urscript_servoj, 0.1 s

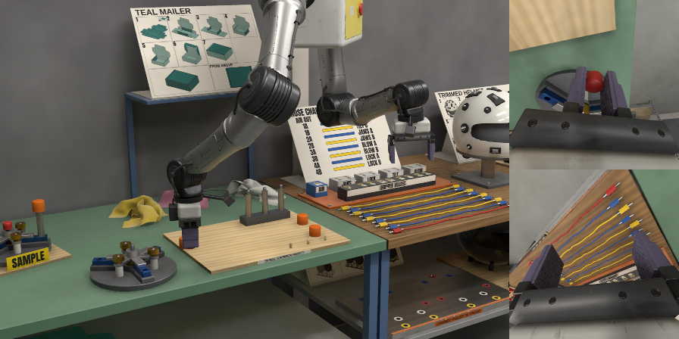R joints -3 -2 -139 106 3 -110 35, -253 0 222, -4 -4 -100, 96 26 -5, 94. L joints -19 55 -28 99 41 -56 -128, 229 431 85, -1 0 -100, -42 91 0, 23. Torso joints 605. Base. Camera -420 1914 672, 30 -92 -25, -95 -30 -2
servoj([-0.0603, -0.0374, -2.4323, 1.8530, 0.0529, -1.9163, 0.6177]) # right
rq_move(0) # right
servoj([-0.3283, 0.9582, -0.4821, 1.7198, 0.7079, -0.9853, -2.2328]) # left
rq_move(194) # left
set_torso([0.605])
set_base([0.000, 0.000, 0.0000])

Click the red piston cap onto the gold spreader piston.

servoj([-0.0604, -0.0374, -2.4320, 1.8547, 0.0534, -1.9184, 0.6177]) # right
servoj([-0.1797, 0.9703, -0.4803, 1.6580, 0.8206, -1.0727, -2.3253]) # left
rq_move(254) # left
set_base([0.000, 0.000, 0.0001])
